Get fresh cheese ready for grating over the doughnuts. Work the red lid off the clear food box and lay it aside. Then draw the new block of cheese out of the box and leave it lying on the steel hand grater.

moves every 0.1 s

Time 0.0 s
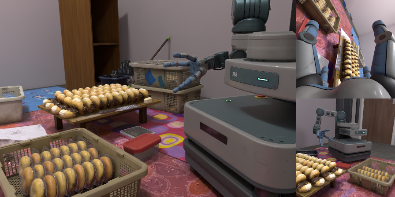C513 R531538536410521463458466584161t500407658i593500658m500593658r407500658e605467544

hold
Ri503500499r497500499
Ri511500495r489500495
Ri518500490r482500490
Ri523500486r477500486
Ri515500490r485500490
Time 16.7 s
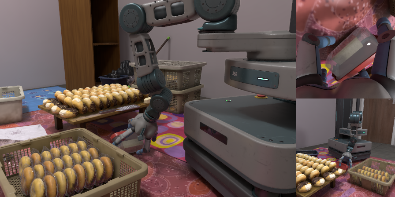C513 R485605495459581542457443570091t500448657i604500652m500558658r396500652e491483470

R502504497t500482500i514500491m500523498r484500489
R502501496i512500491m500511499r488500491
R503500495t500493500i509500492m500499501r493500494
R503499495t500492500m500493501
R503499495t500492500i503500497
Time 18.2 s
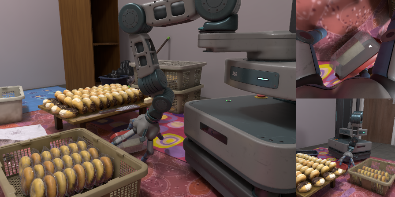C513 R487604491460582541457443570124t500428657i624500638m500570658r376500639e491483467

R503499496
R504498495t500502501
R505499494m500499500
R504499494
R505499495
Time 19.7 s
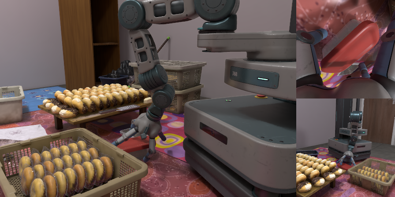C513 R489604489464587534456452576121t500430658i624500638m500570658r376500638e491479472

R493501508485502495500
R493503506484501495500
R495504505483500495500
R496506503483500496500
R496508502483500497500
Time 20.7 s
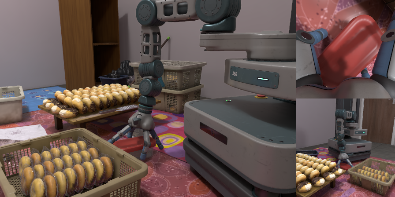C513 R485610490476596489454499589121t500430658i624500638m500570658r376500638e504475502

Rr499500499
R500501500r498500498
hold
Rt500505500m500494500r501500500
Rt500503500m500495500r502500501
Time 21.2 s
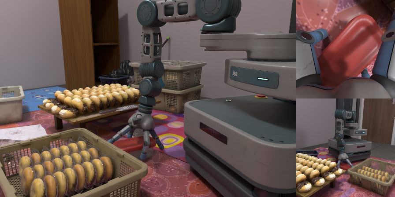C513 R485610490475596487454500589119t500431658i624500638m500569658r375500637e505476503

Rt500514499i498500502m500478499r505500504
Rt500528497i495500505m500459493r504500504
Rt500505500i500500499m500497500r499500500
hold
Rt500490501m500518501
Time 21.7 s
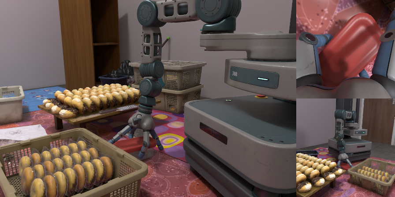C513 R485610490475596487454500589089t500444657i623500639m500552657r376500639e505476503

Rt500496500m500509500r499500499
Rt500499500m500503500r499500499
Rr499500499
Rm500499500r500500499
Rr501500500
hold
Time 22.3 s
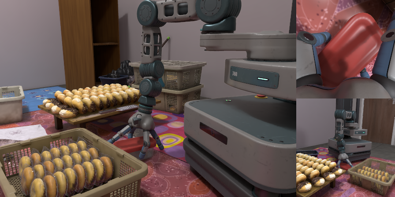C513 R485610490475596487454500589101t500440658i624500638m500560657r375500637e505476503

Rr500500501
Rr501500502
Rt500505500m500495500r500500501
hold
Rt500505500m500495500
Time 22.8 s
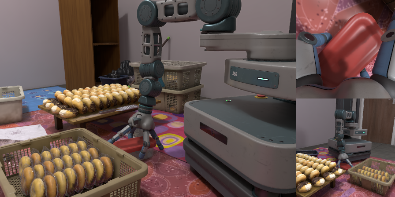C513 R485610490475596487454500589094t500444658i624500638m500557657r376500638e505476503

Rt500505500m500495500
Rt500505500m500495500
Rt500505500m500495500
Rt500499500m500495500
Rt500499500m500495500
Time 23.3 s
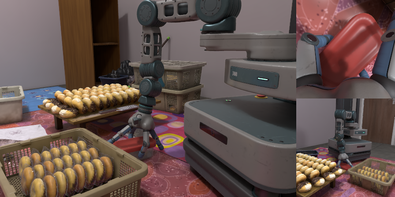C513 R485610490475596487454500589083t500449658i624500638m500550657r376500638e505476503

Rm500495500
Rm500495500
Rm500495500
Rt500507499i499500500m500490498r501500501
Rt500521495i497500503m500472491r503500503
Rt500532489i493500506m500456479r507500506
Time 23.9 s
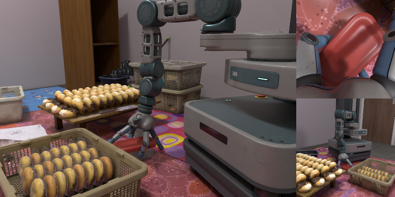C513 R485610490475596487454500589075t500451657i623500639m500544657r376500638e505476503

Rt500533488m500453476r507500506
Rt500530489i493500505r507500506
R500499500501500499500t500530490i493500505r507500505
R499500500503500494500i493500505r507500505
R498500499506500489500i493500505r507500505
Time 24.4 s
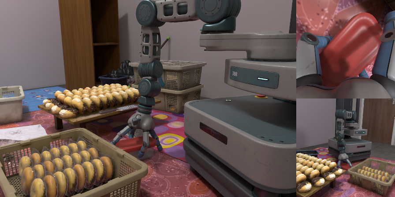C513 R485610490479597489454500589071t500453656i613500647m500543656r383500644e503475500

R497500499507500487500i493500505r507500505
R498501499507500487500i493500505r507500505
R500503500503501495500
R502504501499501502500i493500505r507500505
R503504501497500504500
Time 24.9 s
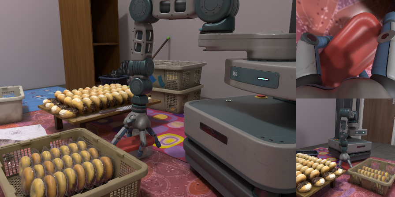C513 R485609490487599494454499589071t500453656i613500648m500543656r387500647e499473493

R503501502497499504500i495500503r507500505
R506499503498497502500i497500502r507500505
R508497504500494500500
R510497505501490499500
R513498507500488499500
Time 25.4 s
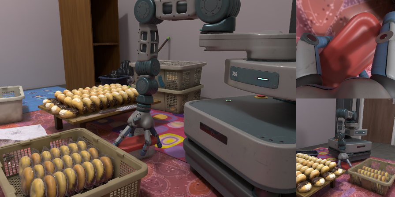C513 R488609492484598490446500584071t500453656i613500648m500543656r386500647e502473500

R511500506500489499500
R507501505500493500500
R503501502500497500500
hold
hold
